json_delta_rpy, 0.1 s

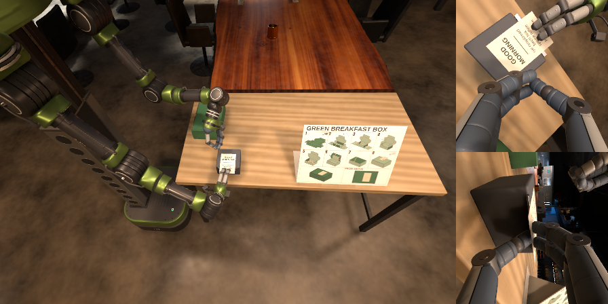R 603 -143 875, 18 98 -8, 1 8 100, 0, tips 0 -5 143, 12 7 146, -12 7 147. L 552 -48 957, 12 -41 -91, -69 -69 21, 0, tips 0 5 144, 12 -3 146, -12 -5 146. Base. Camera 718 -664 1817, -10 56 -82, 99 7 -7

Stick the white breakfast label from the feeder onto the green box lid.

{"right": {"position": {"x": -0.1, "y": -0.6, "z": 0.0}, "index": {"index_x": 0.0, "index_y": -1.1, "index_z": -0.3}}, "left": {"position": {"x": -0.1, "y": -0.6, "z": 0.0}}}
